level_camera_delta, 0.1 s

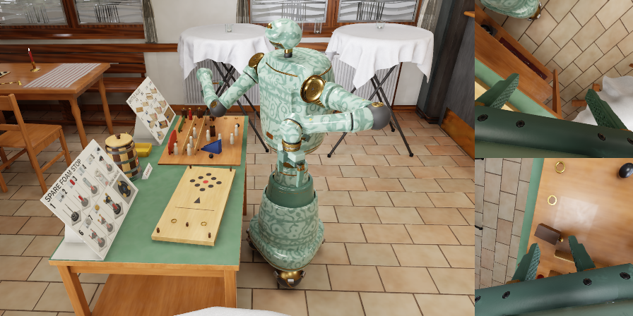R -168 825 2051, 15 97 19, 41 11 -90, 48. L 184 743 1128, 0 100 0, 47 0 -88, 110. Base. Camera 942, -1 51 86, 100 2 0

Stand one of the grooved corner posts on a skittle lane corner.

R500497506505484494500 L500500500 B500500500
